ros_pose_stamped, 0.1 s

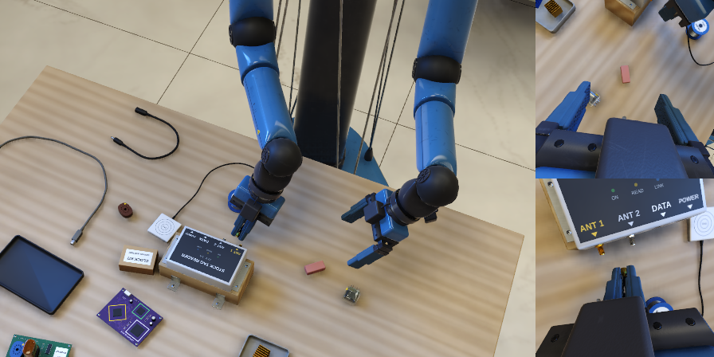R 540 -113 45, 25 -28 -93, -29 -93 21, 8. L 557 116 125, 15 -56 -82, -97 -25 -1, 94. Base. Camera 1398 35 1495, -57 -7 -82, -19 98 5
right_pose: {position: {x: 0.5399, y: -0.1134, z: 0.0445}, orientation: {x: 0.973, y: -0.132, z: 0.144, w: 0.126}}
right_gripper: {position: 0.0076}
left_pose: {position: {x: 0.5573, y: 0.1161, z: 0.1253}, orientation: {x: 0.754, y: -0.583, z: 0.241, w: 0.182}}
left_gripper: {position: 0.0940}
base: {forward: 0.0000, left: 0.0000, turn_left: 0.000}

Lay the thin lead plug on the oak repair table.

right_pose: {position: {x: 0.5394, y: -0.1101, z: 0.0415}, orientation: {x: 0.976, y: -0.163, z: 0.122, w: 0.079}}
right_gripper: {position: 0.0056}
base: {forward: -0.0001, left: -0.0001, turn_left: 0.000}
